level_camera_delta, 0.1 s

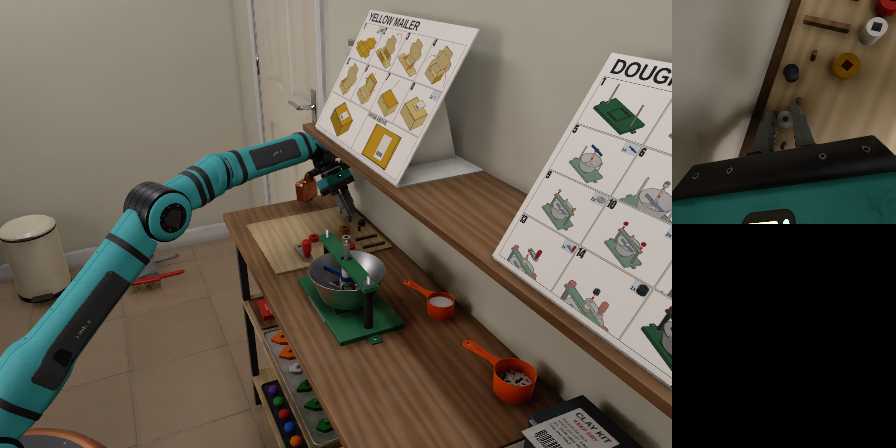R 23 693 1460, 41 86 -31, -61 0 -79, 22. Base. Camera 722, -1 45 89, 100 2 0

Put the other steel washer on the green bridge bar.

R484481479500500500496 B500500500
